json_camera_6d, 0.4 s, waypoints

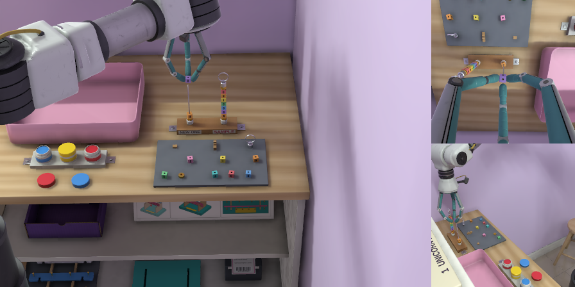R -70 -171 1813, 2 75 66, -87 -31 38, 12, tips 0 -14 199, 10 7 199, -9 5 198. Base. Camera 1231, -2 -75 -66
{"arm": {"position": [-0.070, -0.171, 1.813], "rotation": [-0.488, 0.584, -0.649, -0.873, -0.308, 0.379], "gripper": 0.012, "thumb": [0.000, -0.014, 0.199], "index": [0.010, 0.007, 0.199], "middle": [-0.009, 0.005, 0.198]}, "base": [0.000, 0.000, 0.000]}

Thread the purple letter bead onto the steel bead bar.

{"arm": {"position": [-0.071, -0.169, 1.813], "rotation": [-0.399, 0.607, -0.687, -0.916, -0.242, 0.319], "gripper": 0.009, "thumb": [0.000, -0.012, 0.199], "index": [0.009, 0.004, 0.198], "middle": [-0.009, 0.005, 0.198]}, "base": [0.000, 0.000, 0.000]}
